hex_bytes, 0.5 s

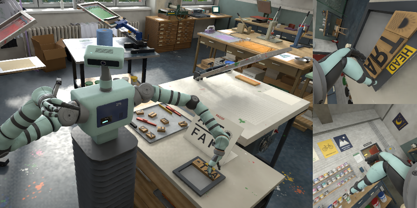R -241 406 638, 93 -3 -38, -36 -35 -86, 81, tips 13 -10 103, 18 89 104, 3 90 105. L 440 1035 1058, 34 93 -11, 75 -20 63, 66, tips 13 0 104, 18 -78 105, 4 -79 105. Base. Camera 1083, 4 49 87, 100 -9 0

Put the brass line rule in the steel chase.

800800800800800800000800800800800800800800800800A0581767D8798C35948908027148027FF7F47FD7FA8FF801800800800
